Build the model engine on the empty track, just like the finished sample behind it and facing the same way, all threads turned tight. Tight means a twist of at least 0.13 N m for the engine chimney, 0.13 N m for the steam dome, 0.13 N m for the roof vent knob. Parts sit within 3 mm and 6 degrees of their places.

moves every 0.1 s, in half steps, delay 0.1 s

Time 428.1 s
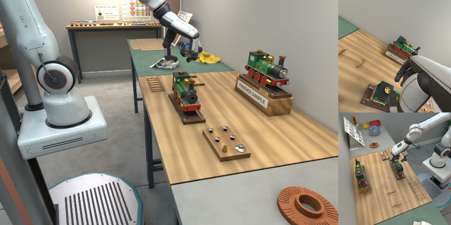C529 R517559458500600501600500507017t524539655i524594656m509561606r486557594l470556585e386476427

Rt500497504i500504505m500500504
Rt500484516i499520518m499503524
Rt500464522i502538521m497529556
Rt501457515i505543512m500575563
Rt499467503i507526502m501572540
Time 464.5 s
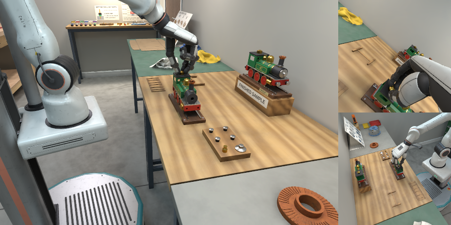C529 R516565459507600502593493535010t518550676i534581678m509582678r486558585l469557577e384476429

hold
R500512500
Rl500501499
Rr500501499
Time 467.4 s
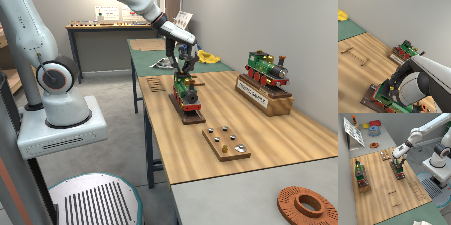C529 R517565459507600501598493519009t518551676i534581678m509583678r486559586l469557578e384477427

hold
hold
hold
R497524497500504500500
R498524499500508500500
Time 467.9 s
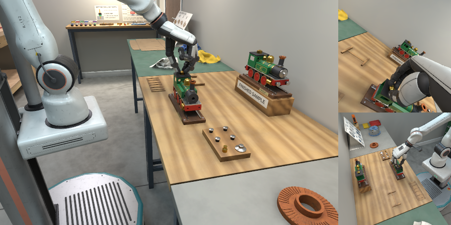C529 R517565459507600501598493519009t518551676i534581678m509583678r486558588l470556579e384477427

R497524500500512503500
R497524500500514503500
R498524499499512502500
R498524499499510502500
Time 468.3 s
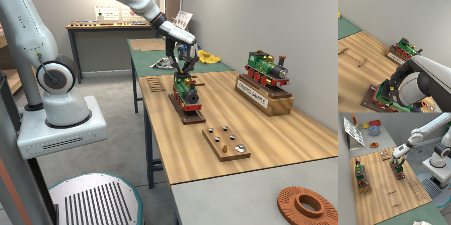C529 R517565459507600501599493510009t517551676i534581678m509583678r486558588l470556579e384477426

hold
R497522497500504500500
hold
hold
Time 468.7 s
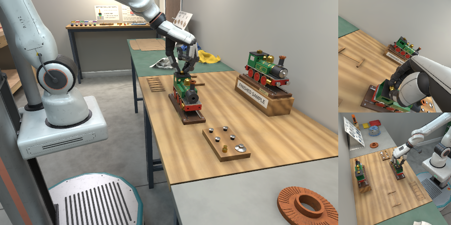C529 R517565460508600500599492507009t516551676i534581678m509583678r486558588l470556579e384477426

R497524497500508503500
R496524499500514503500
R496524499499516502500
R494524498499516502500
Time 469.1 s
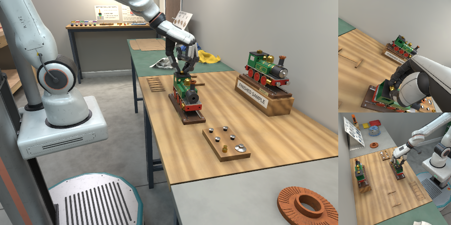C529 R517565460508600500600492500009t515552676i534580678m509584679r486558588l470556579e384477425

R495524496499512502500
hold
hold
hold
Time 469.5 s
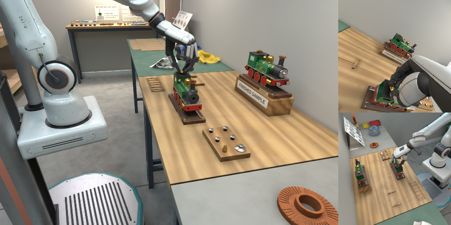C529 R517565460508600499600492496009t514552675i534580678m509584679r486558588l470556579e385477424

R494524498500510503500
R494524498500516503500
R494524498500518503500
R494524498500518503500
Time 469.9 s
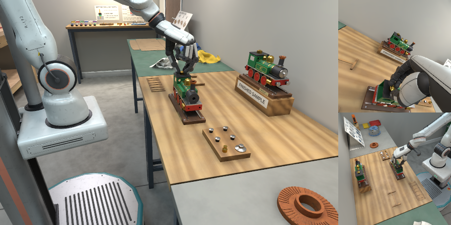C529 R517565460508600498599492488009t512552675i534580678m509585679r486558588l470556579e386476424

hold
hold
hold
hold
R494520498500506503500
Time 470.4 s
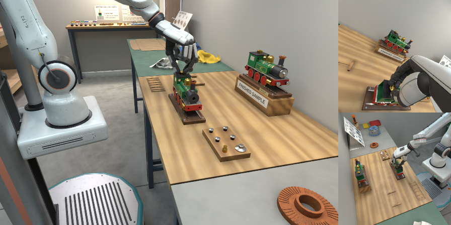C529 R516565460507600498598492484009t512553675i534582678m509585679r486558588l470556579e387476424

R494518498500508503500
R496516499500510500500
R496514499500508500500t509504500i499494499m500494498l501500501
Rt509505499i499494498l501500500
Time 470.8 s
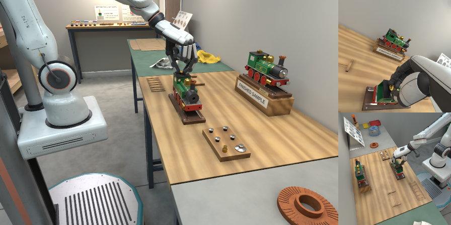C529 R516565459507600498597492479009t512553675i534583678m509584679r486558588l470556579e387476424

R496514499500504503500
hold
hold
hold
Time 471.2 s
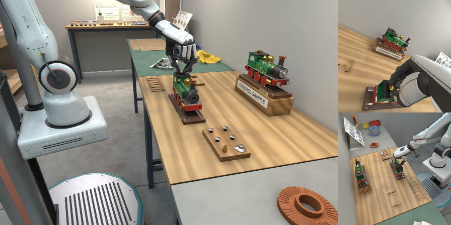C529 R516566459507600498597493477008t514554675i535583678m509584679r486558588l470556579e388476424

Rm499493497r500501499l500500499
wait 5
Rt506505500m500494498
hold
hold
hold
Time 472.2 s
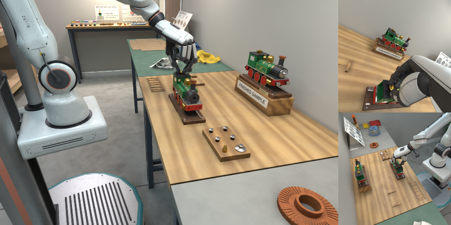C529 R516565460507600498597493478008t514554675i535583678m509584679r486559587l469556579e388476424

Rt505502500m500495498
R498510499500500500500t503501500i499497499m500498499
R500504500t500501500i500500501m500499500
R499500502500500500500t500499500i500501500m500501500
Rt501499500i500502500m500502500
Rt501498500i500502499m500502500
Rt501497500i500503500m500503500
R500490500t504493500i499504499m500504499r500499502l500500502
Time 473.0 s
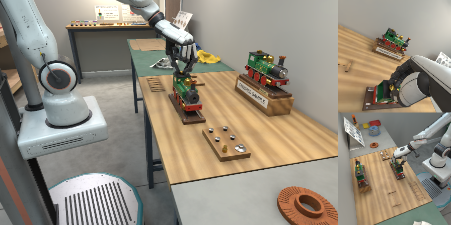C529 R516565460507600498597493477012t514552675i535585678m509586679r486559587l469556579e388476424

R500474500498498499500t507492501i499503500r500500503
R502466501492496501500i499501500m500500499r500500503l500500502
R500474503482494500500t503498501r500500503l501500502
R501484506476492501500t501500501r500500503l501500502
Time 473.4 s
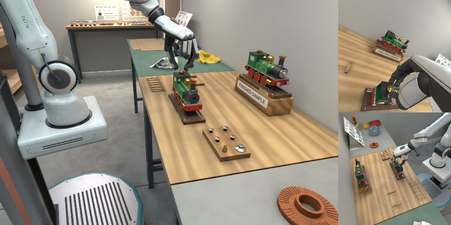C529 R516560460507600493598492480023t520544676i534589678m509589678r486558590l469556581e388476423

R501488506476492501500l501500502
R502490504479494500500r500499502l500500502
R500494503483496502500l500499502
R499496502492496501500
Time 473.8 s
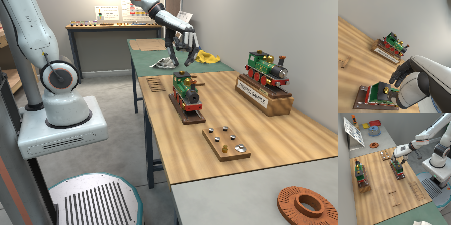C529 R516557460508597477598489486022t521545677i534588678m509589678r486557593l469556584e392475423

R500498500497498500500
Rl501500500
hold
hold
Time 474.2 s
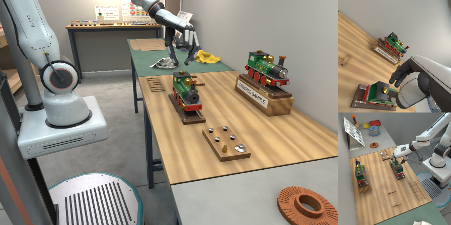C529 R516557460508596474599489488022t521545677i534588678m509589678r486557594l470555585e392475423

hold
hold
R498500499
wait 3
Rt501498500i500503501m500499500
Rt500486503i499518504m499489491
Rt500467503i496534503m499474466
Rt500451499i491546498m500474442
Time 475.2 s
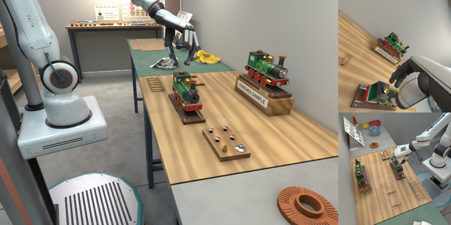C529 R516557460508596474599489488028t521540678i534595680m508585675r486557594l470555584e392475423

Rt501460497i494540495m502489447
Rt500473495i492523495m501499472
Rt500489497m500500491
Rm500501494
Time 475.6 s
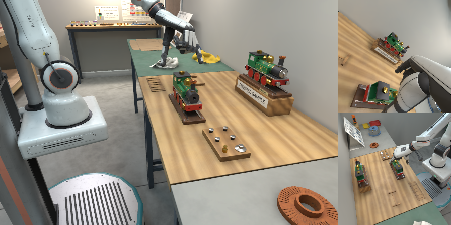C529 R516557460508596474599489488096t521487676i523648677m509561611r486557594l470555584e392475423

hold
R500502500497498500500t500510501i500495501
R500502500490496499500t500516502i500490502
R499502502484496500500t500515501i500489501
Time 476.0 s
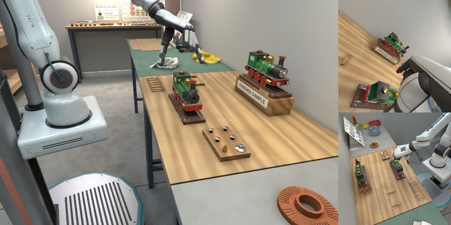C529 R516557460508596473599489489090t521491676i522644677m509562606r486557594l470555584e393475423

R499502504480494502500t500512500i500488500
R501502506479494500500t500511500i500489500
R499504504479494500500t500512500i500488500
R500504503479492500500t500512500i500488500
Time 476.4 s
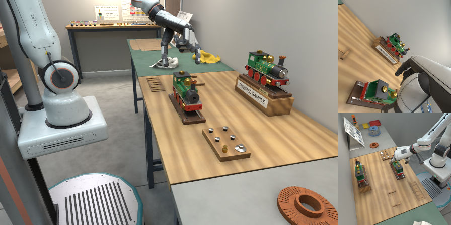C529 R516558460509592461599488494068t521507677i522630678m509562606r486557594l470555584e396474425

R500504503480492502500t500510500i500488500
R500506503479494500500t500509500i500488500
R497506503479494500500t500509500i500488500
R497506503479494500500t500509500i500488500
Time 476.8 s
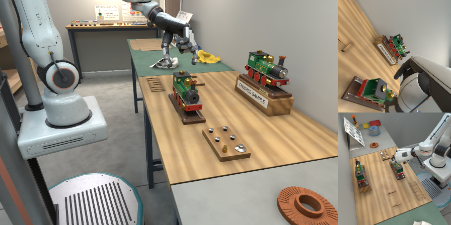C529 R516558460511584447599488501046t521520677i522614678m509562606r486557594l470555584e401474427

R499504502479494500500t500509500i500488500
R500504503479492500500t500510500i500488500
R500504503480492502500t500510500i500495500
R499506502480494502500t500504500i500494500
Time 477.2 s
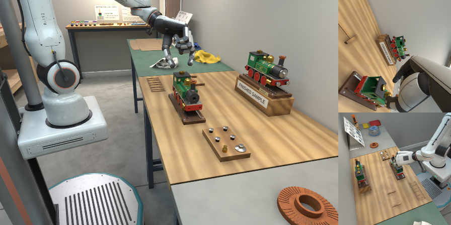C529 R516559461514575435599489508026t521532677i522598678m509562606r486557594l470555584e404474430

R497506503479494500500t500504500
R499506502479494500500t500503499i500495499m500500499
R499504502479494500500t501511497i501489497m500500496r500501497l500501497
R499504502479494500500t500501500i499500500m500500501r500500501l501500500
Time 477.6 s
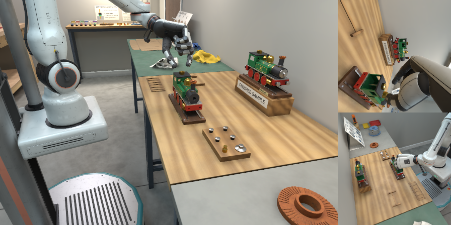C529 R516559461517564425599491514017t521539677i522592678m509562605r486557594l470555584e408474434

R499504502479492500500m500500502r500500501l500500501
R499506502477492502500t499496501
R500506500479494500500
R499506502479494500500
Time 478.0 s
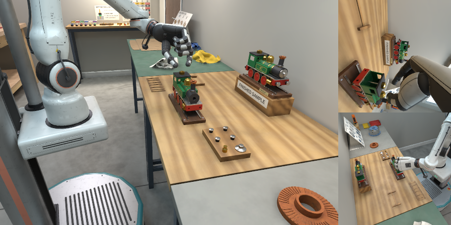C529 R516560461521551416598495521015t521540677i522592678m509562606r486557594l470556585e412474438

R497506500480494502500
R498512499483494502500
R498520499486496501500
R500520500492496501500
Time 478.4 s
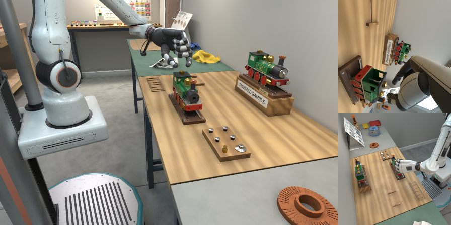C529 R516561461524538411597499526015t521540676i521592678m509562606r486557594l469556585e415475442

R498510499497498500500m499500500
R500502497i501500500
hold
hold
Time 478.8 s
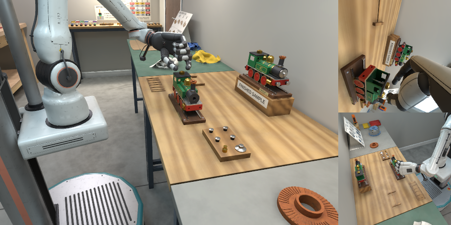C529 R517564461526534410596500527015t521540676i522592678m508562606r486557594l469556585e416475444

R500506497t500501500i500499500
R500514497t501506499i501493498m500500498r500500498l501500498
R500516497t500501500i500499500m499500500r499500500l501500500
R501516498500502500500t501506499i501494499m500500498r500500498l500500499
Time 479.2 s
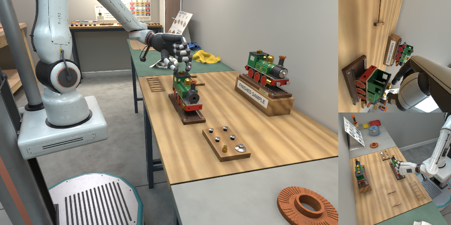C529 R517565461526534410596500527012t521542676i523590678m508562605r486557593l470556584e417475445

Rt499499501i499502501m500500501r500500501l500500501
R500502497t500503499i500497499m500500499r500500499l501500500
Rt500497501i499504501m499500501r500500501l501500501
Rr500500501
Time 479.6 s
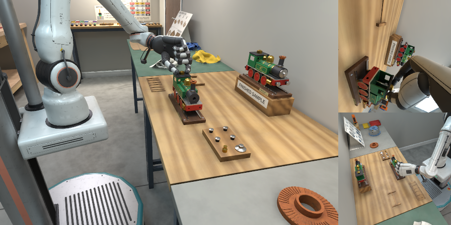C529 R517567461525534409596500527008t522545676i523588677m508562604r486557593l470556584e418476447

Rt500500501i499501501m500500501
R500502500t500505500i500496500
Rt500506500i500495500
R501502498t500505500i500494500
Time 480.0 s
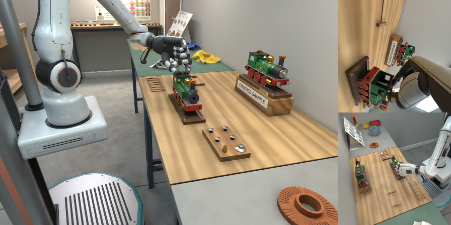C529 R517568461525534409596500527008t521546677i523588679m508562605r486557594l470556585e418476447

Rt501500500i500493500m501500500
Ri501492499
Rt501508498i501492498
R498500496500500500500t502520495i503484494m500500496r500500496l500500497
Rt503529491i504475490l501500496
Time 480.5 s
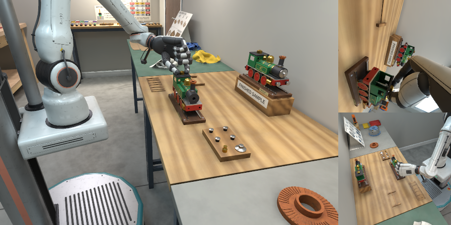C529 R517568461525534409596500527006t521545677i522585679m509562605r486557594l470556585e419476447

Rt503530489i505472488m500500495r500500496
Ri505471488m500500495r500500496l501501496
Ri505471489r500500496
Rt503529490m500500496r500501496l500501497
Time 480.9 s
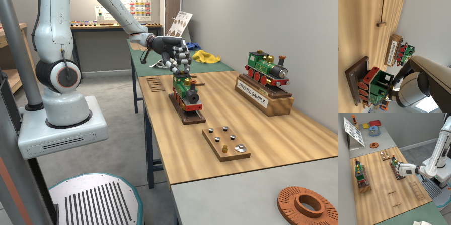C529 R517568461525534409596500527004t521548677i522584679m509562598r486557588l470556579e418476447

Rm500500496r500501496l500501497
R501500498500504500500
R501502498500508500500m500500496r499501496l500501497
R501502498500512500500
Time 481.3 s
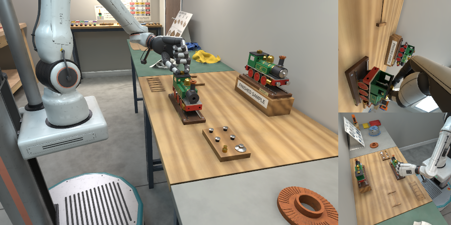C529 R517568461524534409597500526004t521548677i522584679m509562595r486558584l470557576e419476447

R501500498500512500500m500501496r500501497l500501498
R501500498500510500500r500502498l500501498
R501500498500510500500
hold
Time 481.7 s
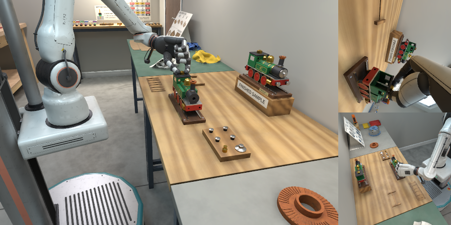C529 R517568461517534408598499518004t520548677i522584679m509563590r486559580l469559573e422477451

hold
hold
R500500497499506502500
R501500498499510502500
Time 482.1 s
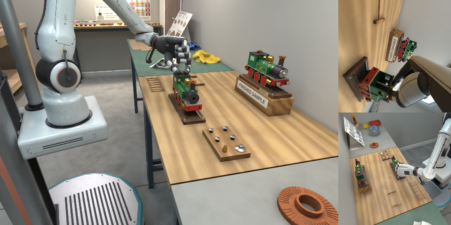C529 R517568461515534407599499516005t520548677i522584679m509563590r486560580l469559572e423478452

R501500498502510501500
R501500498502510501500
R501500498500510500500
R501500498500510500500
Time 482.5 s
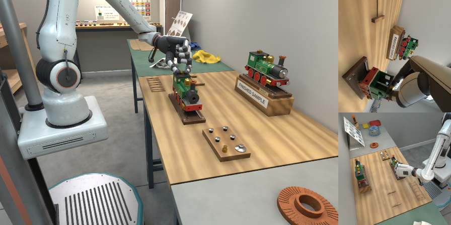C529 R517568461508534406600500509004t520548677i522584679m509563590r486560580l469559572e425479454

R500500500t505530489i505473489m500501499r499501499
hold
hold
R500500500500504500500
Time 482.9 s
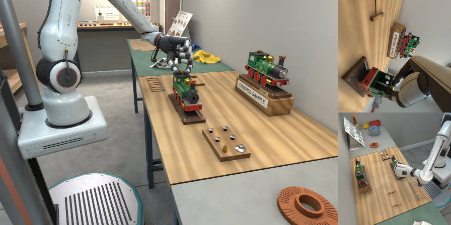C529 R517568461505534406600500505005t520548677i522583678m509564589r485560579l469559572e427479455

R500500500500508500500
R502500501499510502500
R502500501499510502500
R502500501500510500500
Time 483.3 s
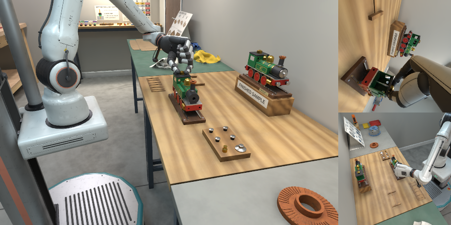C529 R518568461500534406600500499005t520548677i523583678m509564589r485561579l469559572e429481458

R500500500500510500500
hold
hold
R499500502502506501500
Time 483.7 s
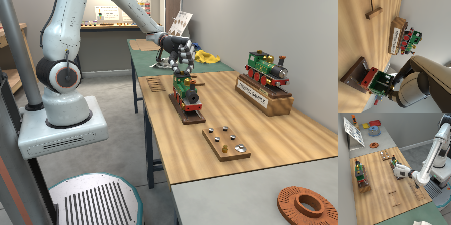C529 R518568461495534406600500495005t520548677i523583678m509564589r485561579l469559572e431482459

R500500503502510501500
R500500503500512500500t506530489r500501500
R500502503500512500500
R502500504500514500500
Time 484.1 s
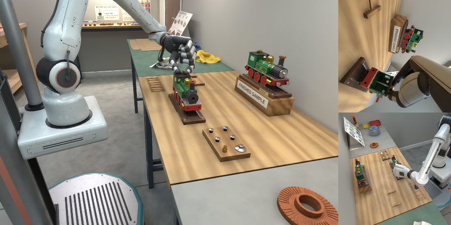C529 R518568461490534407599499489005t520548677i523583678m509564589r485561579l469559572e434483461

R501500506500512503500
R499502504500508503500
R497500503500504500500
hold
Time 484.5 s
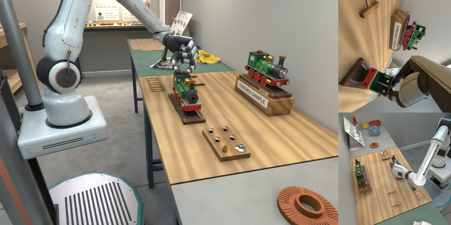C529 R518568461484534407598500483005t519548677i523584678m509564589r486561579l469559572e436484462

hold
Rt508530489
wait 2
R499502504502506501500
R500502503502510501500
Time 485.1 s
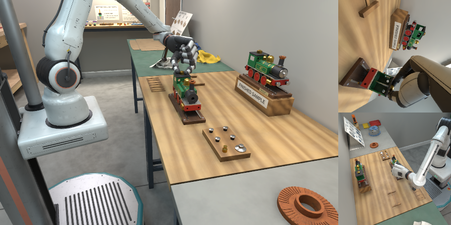C529 R518568461483534407598500482005t520548677i523584678m509564589r486561579l469559572e436485463

R500500503500512500500
R500500503500512500500
R500502503500512500500
R500502503500510500500
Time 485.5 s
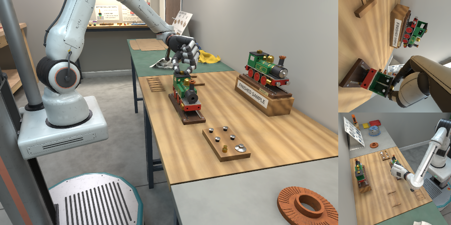C529 R518568461477534409597500475005t520548677i523584679m509564589r486561579l469559572e438486464

R499502502500508500500
hold
hold
R499500502502504501500
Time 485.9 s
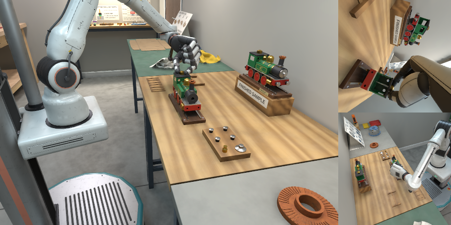C529 R518568461472534410595499470005t520548677i523584679m509564589r486561579l469559572e441488466

R500500500502510501500
R498500499500512500500
R498500499500512500500
R500500497500512500500
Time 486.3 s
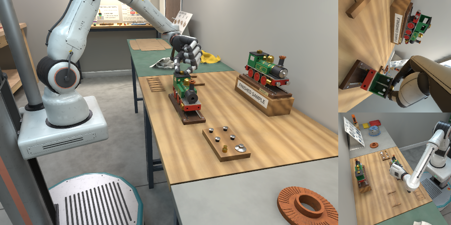C529 R518568461468534412594500466005t520548677i523584679m509564589r486561579l469559572e442489466

R500500497500512500500
R498500499500512500500
R498500499500510500500
hold
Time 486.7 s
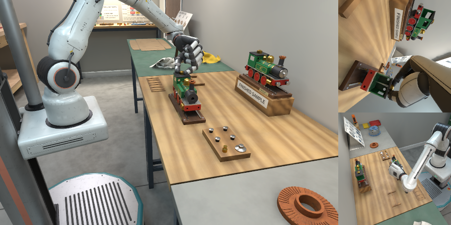C529 R518568461460534415591499458005t520548677i523584679m509564589r486561579l469559572e446491468

R498500499502504501500
hold
R499500502500502500500
hold
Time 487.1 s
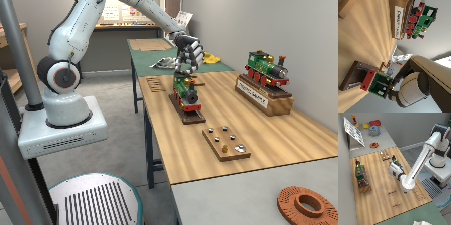C529 R518568461458534416590500456005t520548677i523584679m509564589r486561579l469559572e446492467

hold
R497500500t506523493i503479493
R498500499t502508498i501493498
Rt500499500i500501500
Rt500499500i500501500
Rt500498500i500501500
Rt500498500i500502500
Rt501495499i500505499m500499502r500499502l500499502
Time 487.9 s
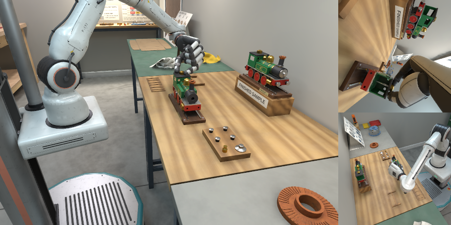C529 R518568461458534416590500455009t520545677i522587679m509564589r486561579l469559572e446492468

Rt501493499i499509499m500501505
Rt501495500m500499507r500497508l501497507
Ri499506500m499498511r500498505l501499504
Rr500496506l501498507
